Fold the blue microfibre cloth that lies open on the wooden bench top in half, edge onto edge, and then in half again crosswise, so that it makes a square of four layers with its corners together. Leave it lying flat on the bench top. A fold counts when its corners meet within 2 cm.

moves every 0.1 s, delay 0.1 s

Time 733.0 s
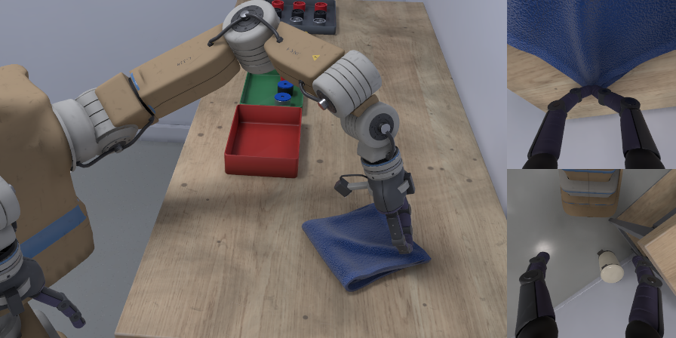C536 R425660371500600500577500563126t500426646i500574647e380586342 L563666428535593488532500595000t500506644i500496645e500594474

L499502506t500502500i500502499
L499501506t500497498i500508496
L499501506t500502502i500500502
L499499506t500501502
L499498505t500500501i500502501
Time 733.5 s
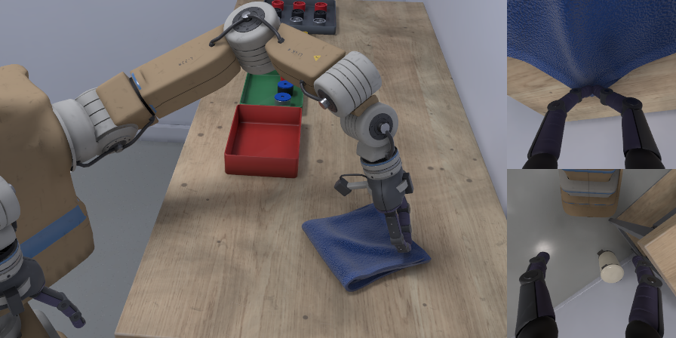C536 R425660372500600500577500563126t500426646i500574647e380586342 L563668431535593487532501595000t500509645i500495646e500596477

Lt500497500i500504500
Lt500496500
Lt500496500i500504499
Lt500495500
L498497501t500493499i500505498
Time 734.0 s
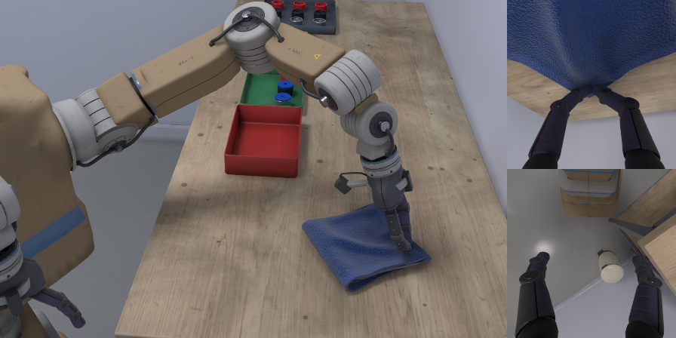C536 R425660371500600500577500563126t500426646i500574647e380586342 L564668432535593487532501595000t500508647i500495648e500596478

L498489502501500499500t500493499
L497482503t500485492i500523488
L496483505502506501500t500474484i500539473
L495488508503512502500t500467476i500548460
L495492511503515503500t500468477
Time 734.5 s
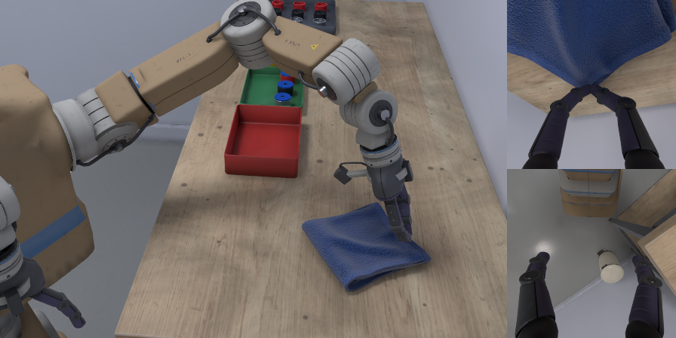C536 R425660371500600500577500563126t500426646i500574647e380586342 L563663433535593488536499593000t500505647i500495648e498594478

L494494513503517503500t500501500i500501498
L493495514503517503500t500501500
L492496514503516503500i500502498
L492497513503516503500t500481490i500529483
L492498513503516503500t500477487i500534478
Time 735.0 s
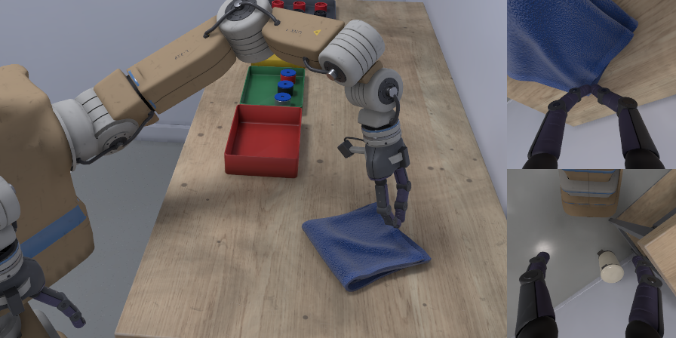C536 R425660372500600500577500563126t500426646i500574647e380586342 L560661440525595484562497579000t500506647i500493648e497593481

L493498513503516504500t500486492i500523487
L493498513503516504500t500493496i500514493
L493499513504517503500t500497498i500509496
L493500513504516503500t500499499i500504498
L493500512503514503500
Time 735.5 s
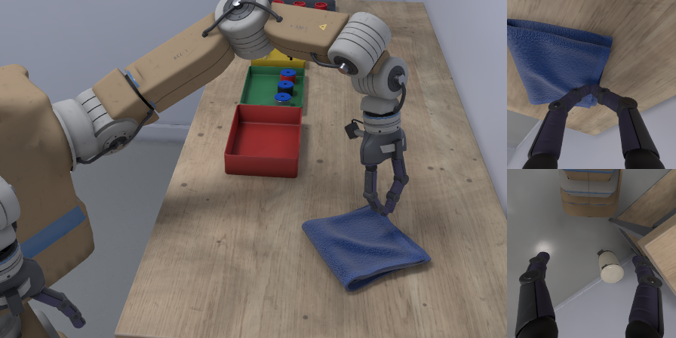C536 R425660371500600500577500563126t500426646i500574647e380586342 L557661447514598483583498556000t500506646i500494647e496591480

L494500509502512502500t500498498i500505497
L495500505501507501500i500505497
hold
Li500504498
L498498500
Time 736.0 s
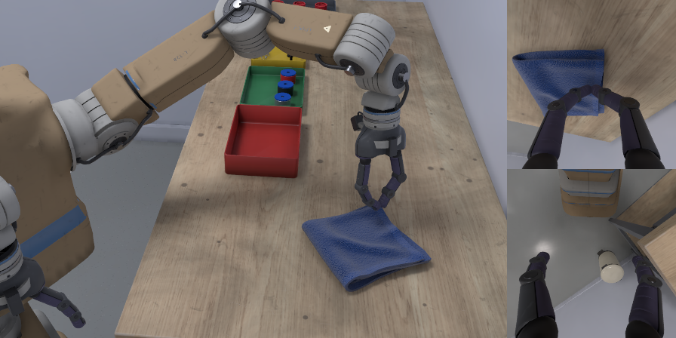C536 R425660371500600500577500563126t500426646i500574647e380586342 L555661451507598484591500541000t500507645i500494647e496590479

Lt500498499
L500501500
L501505501
L501507501
L500508502
L499507502
L499506502
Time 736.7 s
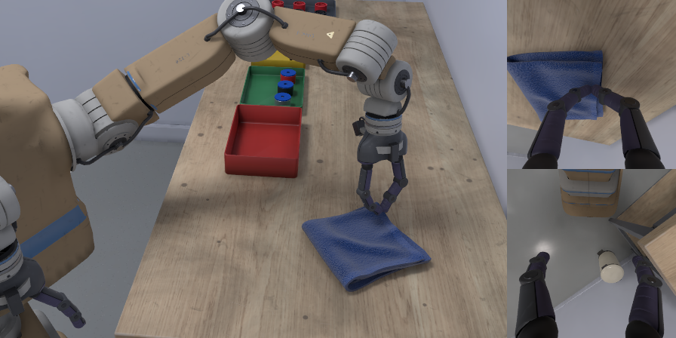C536 R425660371500600500577500563126t500426646i500574647e380586342 L556665451507599484591500541000t500507645i500494647e497592478

L498505503
L496505505
L495502507t500492497i500516494
L495500508t500480489i500532481
L495499508t500470480i500544465
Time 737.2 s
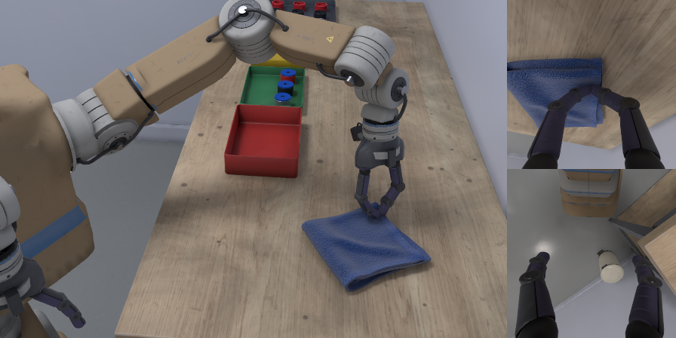C536 R425660372500600500577500563126t500426646i500574647e380586342 L556668453507598484591500541000t500507645i500495647e497594482

L495498507t500469479i500544463
hold
Lt500470480i500545464
hold
Lt500470480
L498499501t500469480i500546462
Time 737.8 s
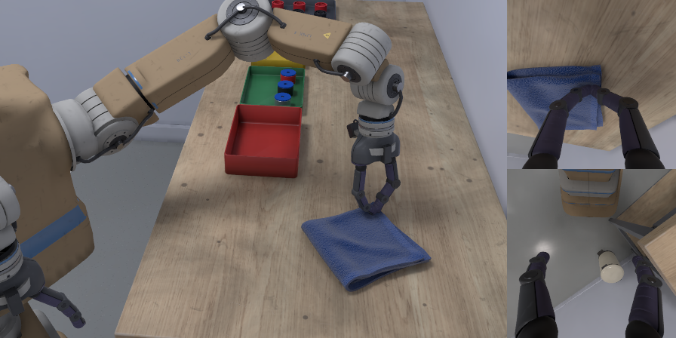C536 R425660371500600500577500563126t500426646i500574647e380586342 L555668455507598484591500541000t500504644i500495647e496594484

L497499504
L496498506
L496498506i500547462
L496498506
hold
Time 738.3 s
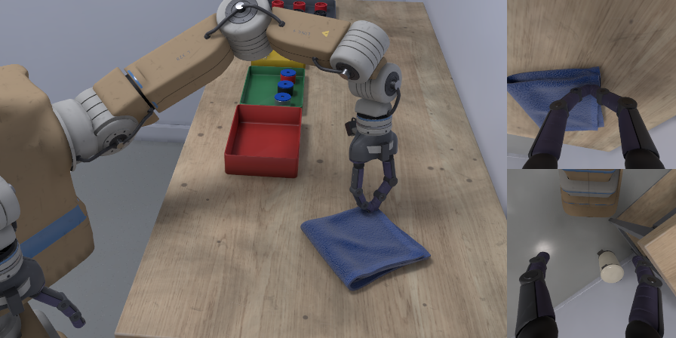C536 R425660372500600500577500563126t500426646i500574647e380586342 L554668458507598484591500541000t500504645i500495648e496594486

hold
hold
L498490500e499492493
L500482499499501499500e496487492
L507480494498506494500
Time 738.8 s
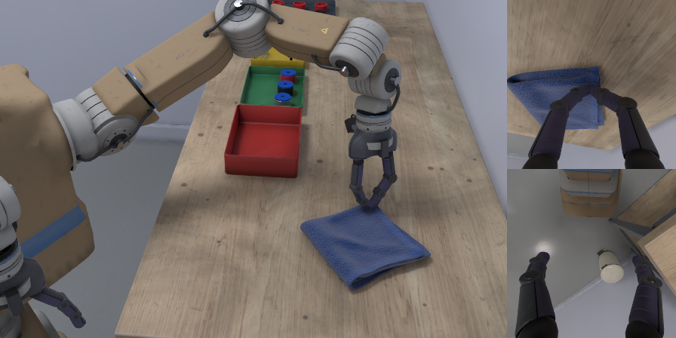C536 R425660372500600500577500563126t500426646i500574647e380586342 L554666458508598484591500541000t500504645i500495648e495593486

L516484488497510489500i500547461
L524488482496512487500
L530491477496511487500
L531495474497510488500t500488494i500520488
L531498473497510489500
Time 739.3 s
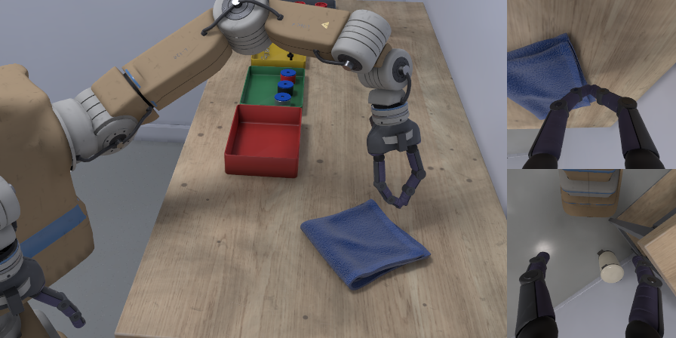C536 R425660372500600500577500563126t500426646i500574647e380586342 L566660449522595476596484525000t500504645i500495648e495590483

L530501472497509490500i500521487
L529503471497508491500t500483490i500528482
L528505471497507491500t500485491i500526484
L527507472497506491500t500489493i500520488
L523508474497506493500t500495496i500512493
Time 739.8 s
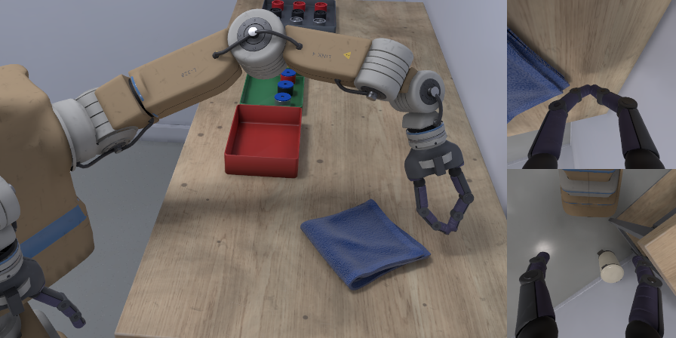C536 R425660371500600500577500563126t500426646i500574647e380586342 L583662434532589468595469511000t500504645i500494647e501596470

L518507479497505494500t500500499i500503498
L510504488t500500499
L502500496
hold
L497498500500500499500
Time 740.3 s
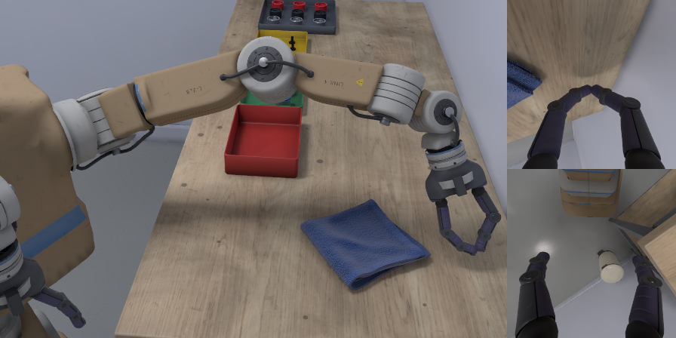C536 R425660372500600500577500563126t500426646i500574647e380586342 L591665426536586464593464506000t500507645i500494647e505603462

hold
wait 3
L497498501
L497497501
hold
L497498501
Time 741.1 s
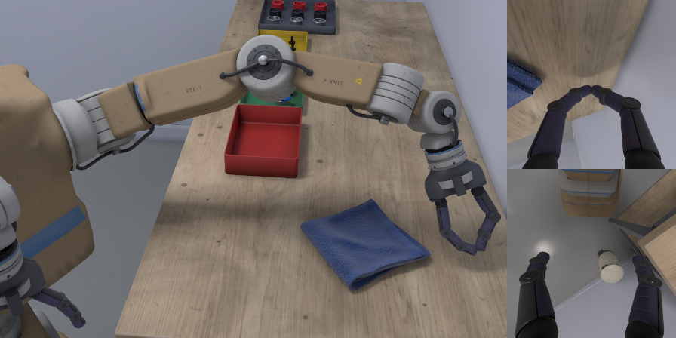C536 R425660371500600500577500563126t500426646i500574647e380586342 L590665426537586464593463506000t500507645i500494647e504603462

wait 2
L492496497500496503500
L486494493500492507500
L482494491501490510500
L479495491501488511500
L477496492501487512500
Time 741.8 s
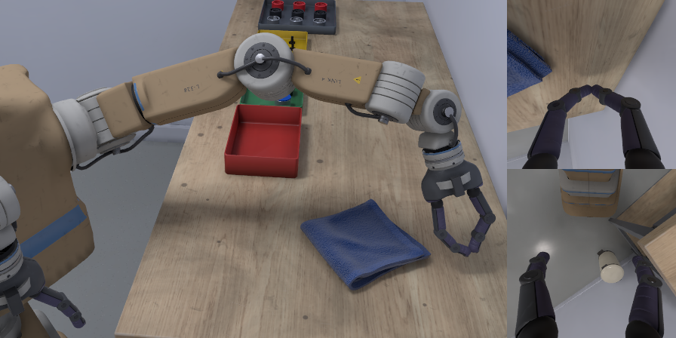C536 R425660371500600500577500563126t500426646i500574647e380586342 L586664424532589468595471515000t500507645i500494647e504601459

L476497494501487512500
L475499496501488511500
L473501497501489511500
L475503500501489511500
L478507502501490511500
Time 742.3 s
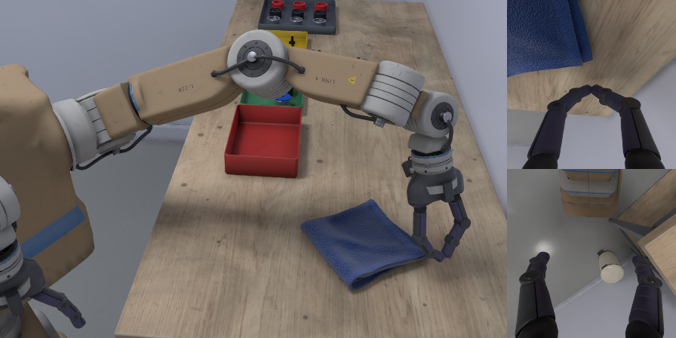C536 R425660371500600500577500563126t500426646i500574647e380586342 L574664421519595475593491537000t500507645i500494647e502597454

L485511503500493507500
L492512504
L497507504
hold
hold
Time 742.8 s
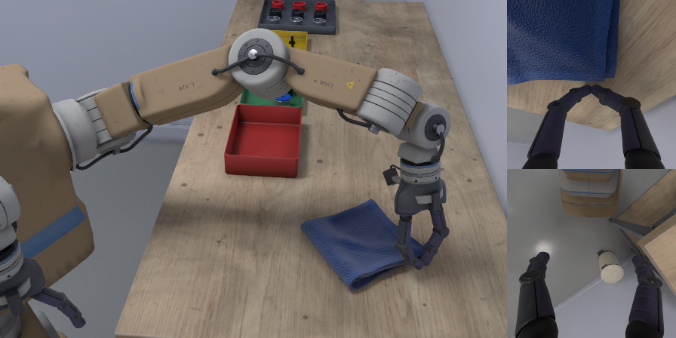C536 R425660372500600500577500563126t500426646i500574647e380586342 L568669422512596477589500546000t500507645i500494647e502598456

hold
L497498502
L497498505
L497498506
L498498506501501500500
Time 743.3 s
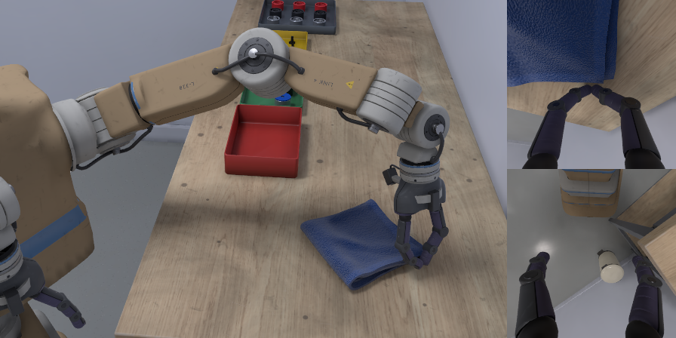C536 R425660371500600500577500563126t500426646i500574647e380586342 L568669423512596477589500546000t500507645i500494647e502598457

L498498505t500492497i500515494
L497498505500500500500t500480490i500532481
L497498506t500470481i500544466
L497498506t500469480i500544464
L498498505
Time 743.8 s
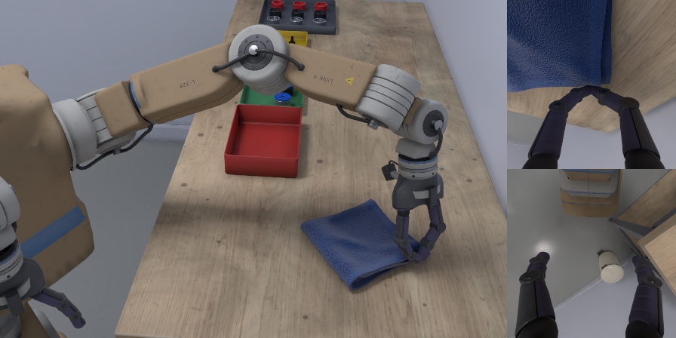C536 R425660371500600500577500563126t500426646i500574647e380586342 L568669426512597477589500546000t500505644i500495647e502597459

L498498504i500545463
L498498503i500546463
hold
Lt500471481
Lt500470481i500547462
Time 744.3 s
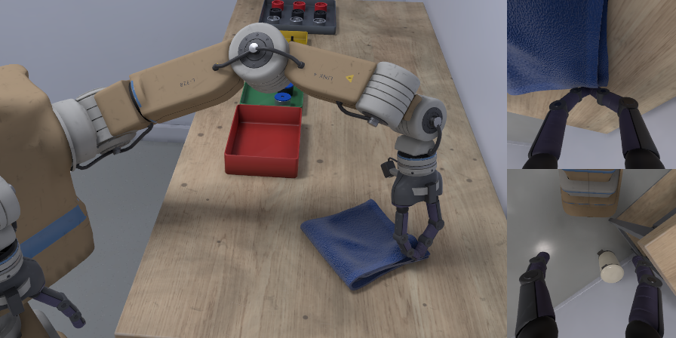C536 R425660371500600500577500563126t500426646i500574647e380586342 L568669428512597477589500546000t500503645i500495648e502597460

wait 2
L497498502
L497498504
L497497505
L497497505
L497498504
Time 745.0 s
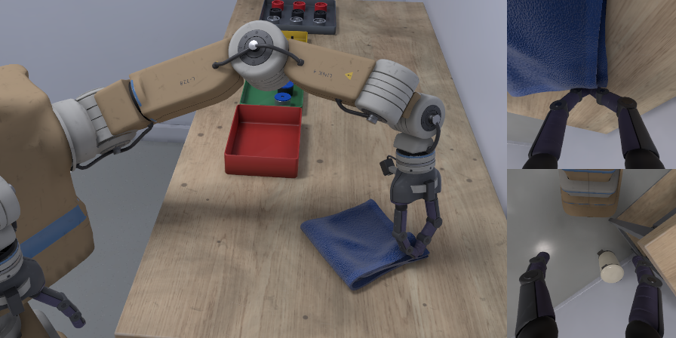C536 R425660372500600500577500563126t500426646i500574647e380586342 L568669429512597477589500546000t500503645i500494648e502597461

L497498503
hold
hold
hold
L499497498
L500496496
